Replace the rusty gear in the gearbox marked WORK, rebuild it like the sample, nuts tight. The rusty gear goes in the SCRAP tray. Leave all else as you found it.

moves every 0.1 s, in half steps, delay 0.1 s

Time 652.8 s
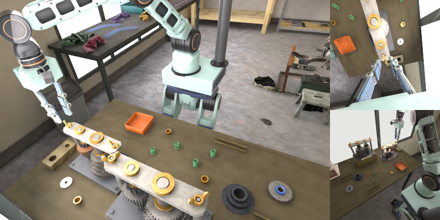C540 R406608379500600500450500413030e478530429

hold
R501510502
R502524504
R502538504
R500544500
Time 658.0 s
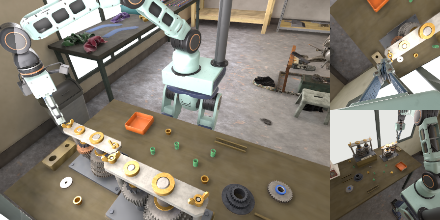C540 R399615379500600500564500423000e469534432

R528500459500504500500
R547498469497506499500
R554498491498506501500
R553498516500504500500
R541498535500504500500
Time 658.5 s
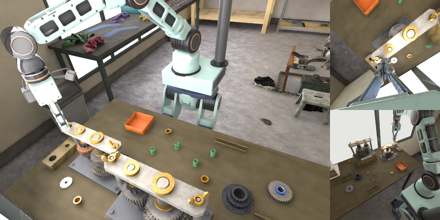C540 R410615374500600500561500421000e476529431

R525500548500506500500
R502498553500506500500
R479500551
R460500541501504497500
R450500521501506497500
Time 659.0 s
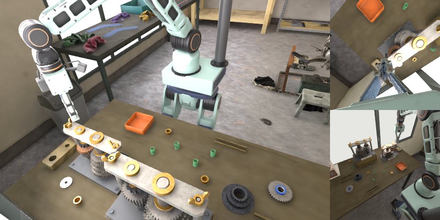C540 R410615386500600500557500418000e478524438

R447500498500506500500
R451500475501506502500
R464500460501506502500
R484502447500504500500
R508500446500504500500
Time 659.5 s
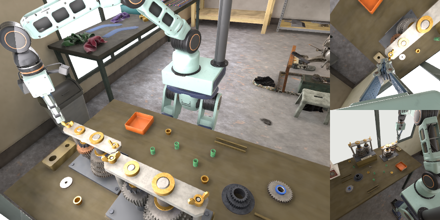C540 R399615380500600500553500415000e469534432

R529500451498504501500
R543498466498504501500
R553498489500506500500
R551498512500506500500
R545500531500504500500
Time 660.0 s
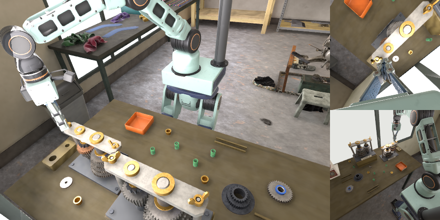C540 R410615373500600500549500413000e476530430

R528500546500504500500
R507498553500506500500
R484498551
R463500542502504499500
R450500526502506499500
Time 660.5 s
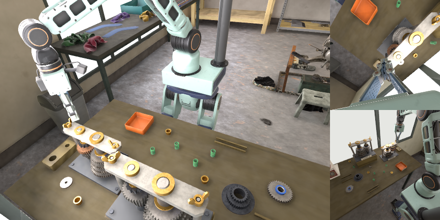C540 R410615386500600500545500411000e479524437

R445500501500506500500
R451500480500506500500
R462500461
R483502450500504500500
R505502444498506501500
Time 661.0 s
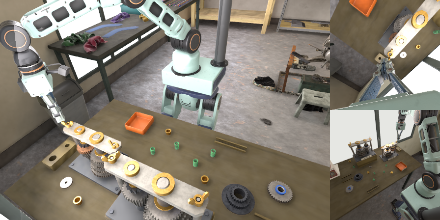C540 R399614380501600500541500409000e470534431

R525500451
R543498465500504500500
R551498485500506500500
R553498507498506501500
R547500530500504500500
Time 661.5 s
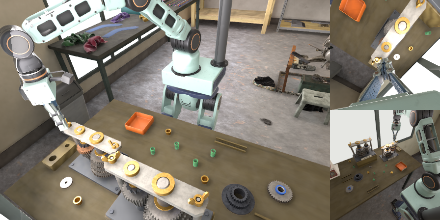C540 R409614373500600500536500407000e476530430

R533500546500504500500
R507500553500506500500
R486498552501506497500
R468498543502504499500
R453500526500504500500
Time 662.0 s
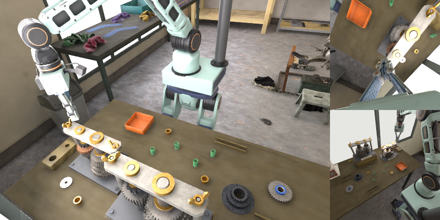C540 R411614385500600500532500405000e479523437

R446500505500506500500
R449502484502506499500
R459500465500506500500
R481500449500504500500
R501500445500504500500
